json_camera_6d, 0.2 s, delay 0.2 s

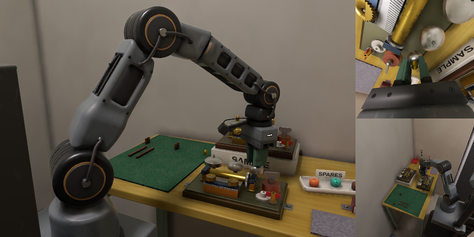R 221 115 804, 0 97 25, -32 -24 92, 21. Base. Camera 1261, -1 -97 -25
{"arm": {"position": [0.221, 0.115, 0.804], "rotation": [-0.947, 0.081, -0.310, -0.320, -0.237, 0.917], "gripper": 0.021}, "base": [0.000, 0.000, 0.000]}

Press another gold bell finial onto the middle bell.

{"arm": {"position": [0.207, 0.084, 0.800], "rotation": [-0.942, 0.085, -0.324, -0.335, -0.235, 0.912], "gripper": 0.026}, "base": [0.000, 0.000, 0.000]}
